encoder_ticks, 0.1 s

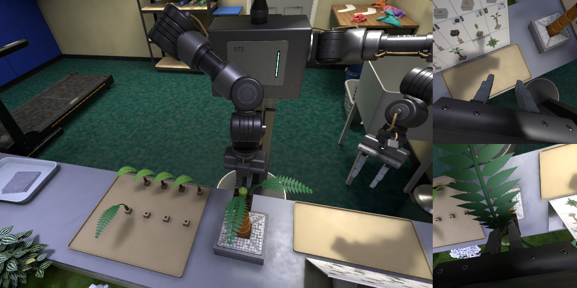R joints 118 -6 -128 86 -51 30 7, 541 -6 284, 1 0 -100, 7 100 0, 14. L joints 117 67 -122 126 -55 -3 -72, 474 345 273, 32 -27 -91, -64 -77 0, 43. Torso joints 776. Base. Camera 993 24 845, -73 -17 -66, -17 98 -7
3390,1975,596,3022,1466,2389,2133,14,3379,2809,665,3487,1425,2013,1226,43,776,0,0,2048

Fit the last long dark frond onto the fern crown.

3411,1980,605,3025,1457,2407,2130,14,3379,2809,665,3488,1425,2012,1226,43,776,0,0,2048
